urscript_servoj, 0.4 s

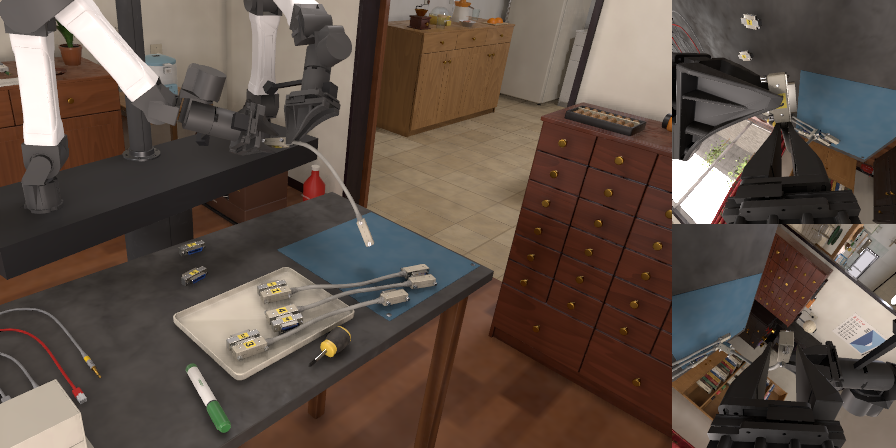R joints 47 3 139 -35 80 56, 318 72 211, 52 80 -30, -29 49 82, 34. L joints 23 2 107 42 71 30, 358 88 224, 30 -49 -82, 6 87 -50, 10. Camera 1087 -762 617, -51 73 -46, 79 60 8
servoj([0.8225, 0.0480, 2.4323, -0.6035, 1.4045, 0.9817]) # right
rq_move(140) # right
servoj([0.4059, 0.0267, 1.8693, 0.7275, 1.2306, 0.5194]) # left
rq_move(220) # left

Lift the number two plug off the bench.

servoj([0.8225, 0.0523, 2.4245, -0.6035, 1.4046, 0.9817]) # right
rq_move(233) # right
rq_move(254) # left
